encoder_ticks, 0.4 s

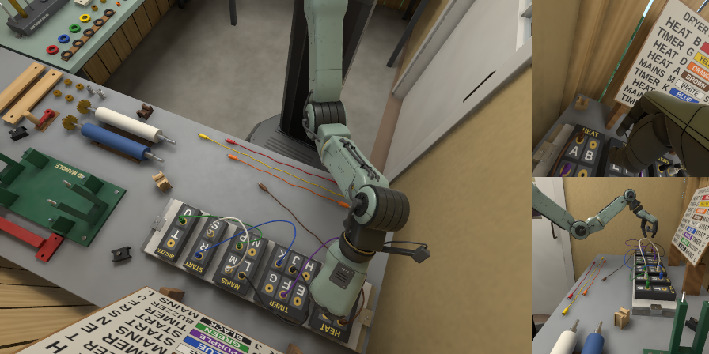R joints -36 43 83 -19 -91 35, 701 390 195, 3 12 -99, 100 -6 3, 12, tips 19 34 149, 20 78 150, 8 52 89, -13 49 80. Torso joints 606. Base. Camera 789 249 852, -36 -19 -91, -50 86 2
1642,2535,2994,1834,1012,2449,12,19,34,149,20,78,150,8,52,89,-13,49,80,606,0,0,2048

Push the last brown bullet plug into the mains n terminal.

1609,2487,3101,1687,883,2291,12,19,34,149,20,78,150,8,53,89,-13,49,80,606,0,0,2048
